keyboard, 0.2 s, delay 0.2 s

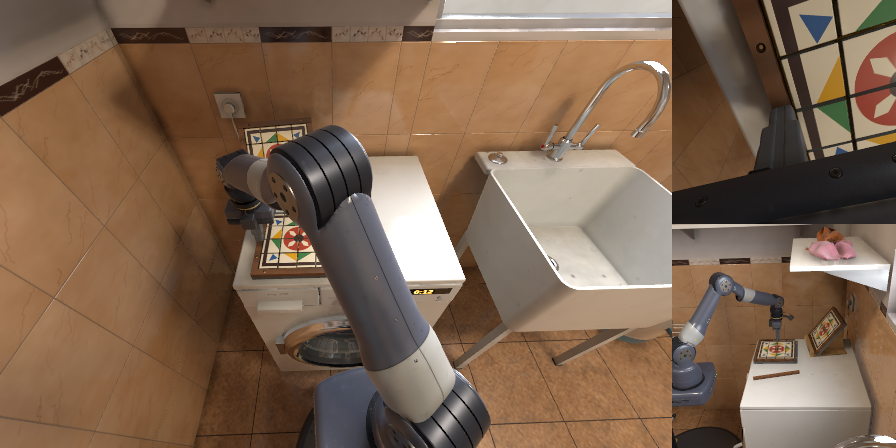R -209 581 473, 0 100 0, 100 0 4, 0. Base. Camera 621, 0 75 66, 100 0 0

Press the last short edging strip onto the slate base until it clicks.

> f6
